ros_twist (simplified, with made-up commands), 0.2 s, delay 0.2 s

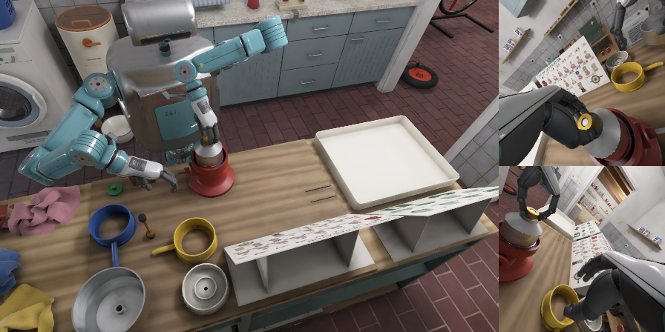R 497 -201 1055, 10 14 -99, 57 81 17, 58, tips 15 11 124, 24 83 125, 6 84 126. L 381 8 1054, 0 0 -100, -99 -17 0, 26, tips 16 -27 124, 24 -68 125, 6 -67 125. Base. Camera 1018 -246 1767, -51 35 -79, 52 85 4

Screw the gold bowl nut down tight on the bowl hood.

right_twist: {linear: {x: 0.000, y: 0.000, z: 0.000}, angular: {x: 0.00, y: 0.00, z: 0.00}}
right_gripper: {position: 0.059}
right_thumb: {thumb_x: 0.000, thumb_y: 0.000, thumb_z: 0.000}
right_index: {index_x: 0.000, index_y: 0.000, index_z: 0.000}
right_middle: {middle_x: 0.000, middle_y: 0.000, middle_z: 0.000}
left_twist: {linear: {x: -0.001, y: -0.002, z: 0.000}, angular: {x: -0.04, y: -0.01, z: -1.98}}
left_gripper: {position: 0.011}
left_thumb: {thumb_x: 0.000, thumb_y: 0.000, thumb_z: 0.000}
left_index: {index_x: 0.000, index_y: 0.000, index_z: 0.000}
left_middle: {middle_x: 0.000, middle_y: 0.000, middle_z: 0.000}
cmd_vel: {linear: {x: 0.000, y: 0.000}, angular: {z: 0.00}}
